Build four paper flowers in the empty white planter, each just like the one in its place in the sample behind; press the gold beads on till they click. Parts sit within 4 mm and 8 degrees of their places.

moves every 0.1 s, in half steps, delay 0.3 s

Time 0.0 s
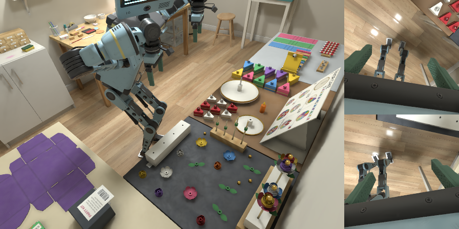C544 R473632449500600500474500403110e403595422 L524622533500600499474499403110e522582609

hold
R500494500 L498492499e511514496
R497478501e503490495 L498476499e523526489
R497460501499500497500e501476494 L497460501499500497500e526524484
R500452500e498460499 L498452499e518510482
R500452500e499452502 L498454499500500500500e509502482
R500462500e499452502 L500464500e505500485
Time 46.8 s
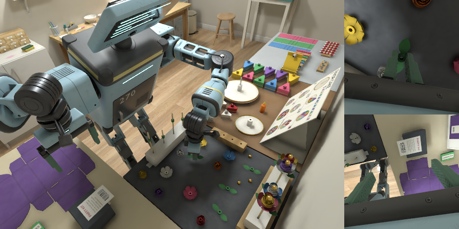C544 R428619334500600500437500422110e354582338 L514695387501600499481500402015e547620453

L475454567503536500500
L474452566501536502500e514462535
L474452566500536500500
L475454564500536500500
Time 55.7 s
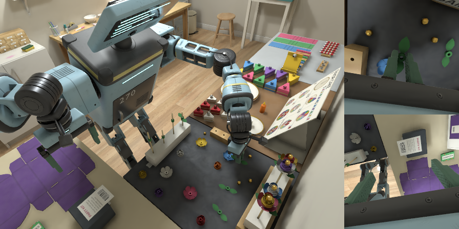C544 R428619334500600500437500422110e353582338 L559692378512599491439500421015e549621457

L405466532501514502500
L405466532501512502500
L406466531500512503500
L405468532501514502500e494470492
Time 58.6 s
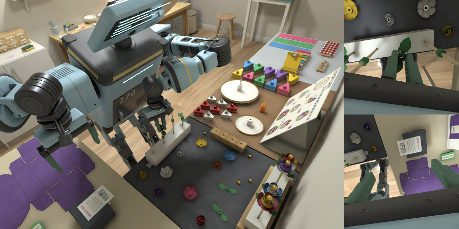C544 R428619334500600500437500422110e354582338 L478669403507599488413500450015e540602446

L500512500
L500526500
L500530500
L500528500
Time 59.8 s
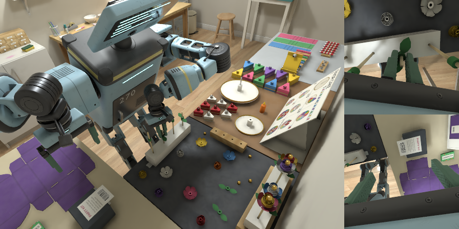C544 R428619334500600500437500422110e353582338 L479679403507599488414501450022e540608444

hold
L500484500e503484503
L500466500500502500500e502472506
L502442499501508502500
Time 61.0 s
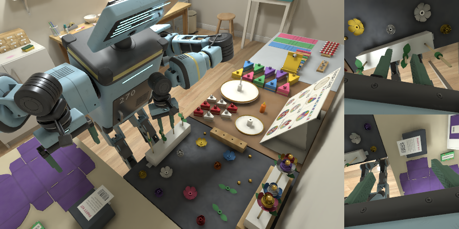C544 R428619334500600500437500422110e353582338 L487663398504599491406500467044e544600451

L571574533506524501500
L569574534504524499500
L566572534504526499500e521528550
L561564530506526501500
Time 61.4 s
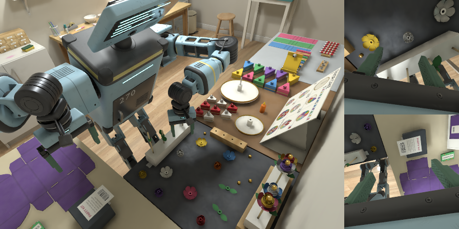C544 R428619334500600500437500422110e353582338 L503676401501600494401500486071e552610462

L550554523504524499500
L535538518504520499500
L522520511503514500500
L508508504
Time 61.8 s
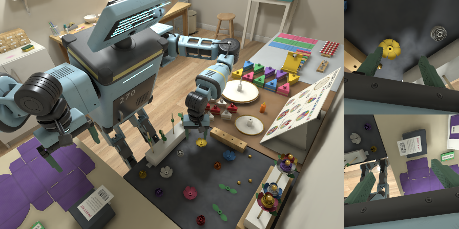C544 R428619334500600500437500422110e353582338 L518692408500600498400500505071e556617473

L503504500
hold
hold
L499514498502500499497
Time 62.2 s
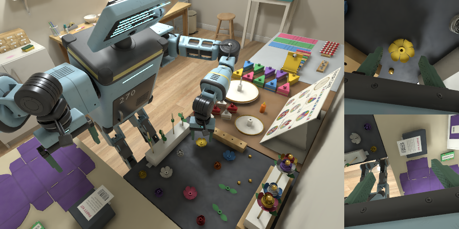C544 R428619334500600500437500422110e353582338 L523697411499600500401499516071e557619476

L499528498502500499496
L497532500500500500500
L499526498497500500497
L500516500
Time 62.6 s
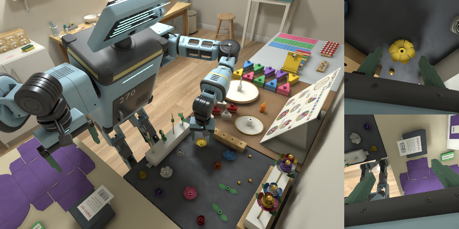C544 R428619334500600500437500422110e353582338 L523699411500600500401500516070e557620475

L500506500500500500497
L500500500
L500500500500500500497
hold
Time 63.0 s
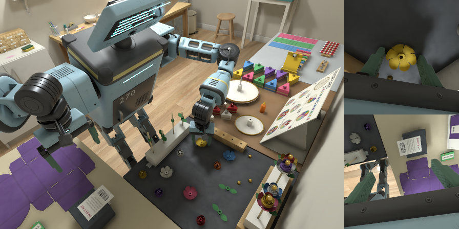C544 R428619334500600500437500422110e353582338 L523704411500600500401500516064e556624474

L500500500500500500497
hold
hold
hold
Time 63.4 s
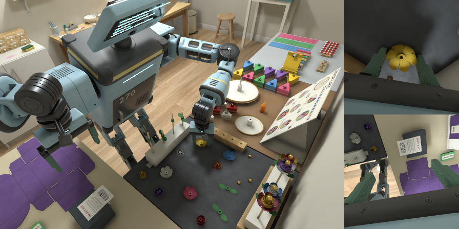C544 R428619334500600500437500422110e353582338 L523705411500600500401500516058e556624474

L500484500
L500466500500496500500
L502440499500494500500
L500418500500494500500
L500404500500494500500e505442512
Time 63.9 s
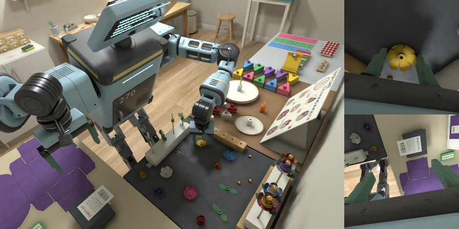C544 R428619334500600500437500422110e353582338 L523703411500600500401500516056e557623475

L497400503500492500500e501440507
L485402510503492500500e499444508
L467410519503494500500e498448510
L444432530500494500500
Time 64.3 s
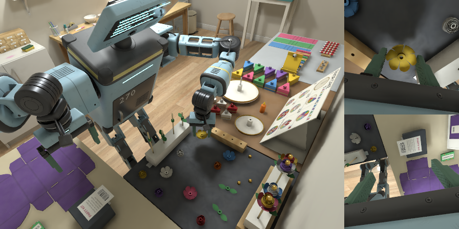C544 R428619334500600500437500422110e353582338 L523687411500600499401500511056e558614477

L426460540500494500500
L428480541500494500500
L438492535501494502497
L455500524501494502509
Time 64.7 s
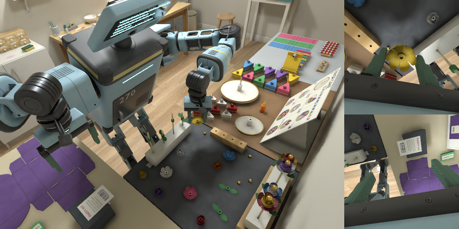C544 R428619334500600500437500422110e353582338 L516667415500600500400500506056e557602478

L473502514e495490491
L489500506500498500497e497490497
L497500500500500500496
L498502501501500502509
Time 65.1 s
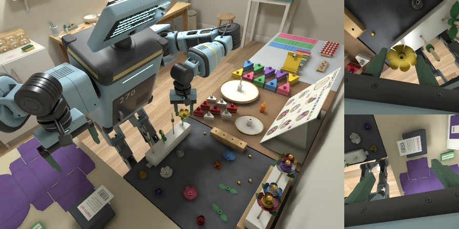C544 R428619334500600500437500422110e353582338 L502665422500600500400500501055e556600476

hold
hold
hold
hold
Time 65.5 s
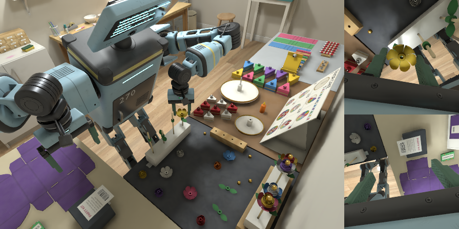C544 R428619334500600500437500422110e353582338 L501665423500600500400500500054e555599475

L500504516499500498500
L501508533
L501508536499500498500
L499508530500500497500
L500508516
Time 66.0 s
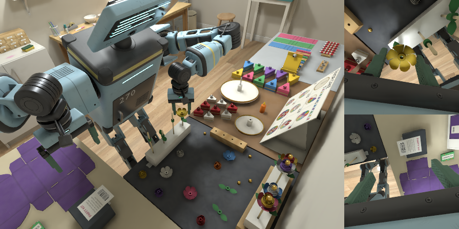C544 R428619334500600500437500422110e353582338 L501666426501600500400501500055e556599476

L501510504
L500512500
L500512500
L500508500
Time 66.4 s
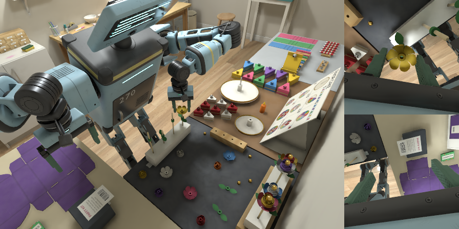C544 R428619334500600500437500422110e353582338 L501667431502600500400502500055e557600480

hold
hold
hold
L500510500
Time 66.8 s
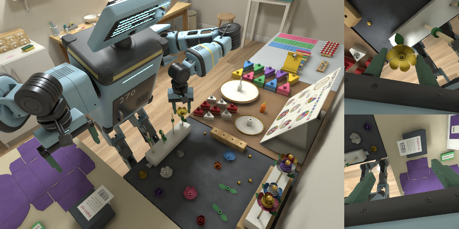C544 R428619334500600500437500422110e353582338 L501670431502600500400502500055e557602480

L500520500
L500524500
L500522500
L500516500
L500512500
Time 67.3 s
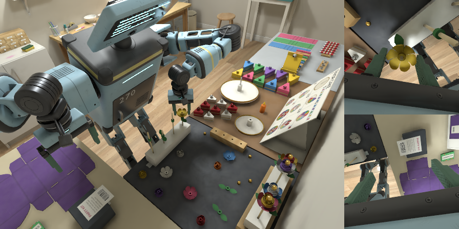C544 R428619334500600500437500422110e353582338 L501672431502600500400502500055e557603479

L500508500
L500504500500500500513
hold
hold
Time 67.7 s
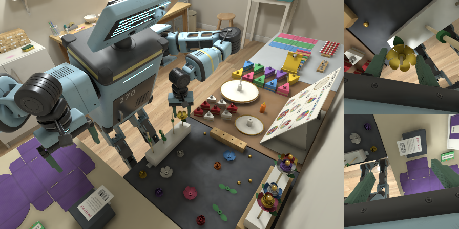C544 R428619334500600500437500422110e353582338 L501676431502600500400502500055e557606479

hold
hold
hold
L500486500
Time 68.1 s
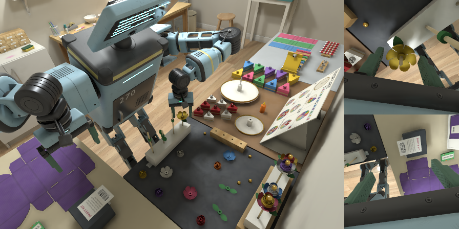C544 R428619334500600500437500422110e353582338 L501676431502600500400502500068e557606478

L502470499e498474504
L503458497500494500500
L506456495500490500500
L523472481500486500500
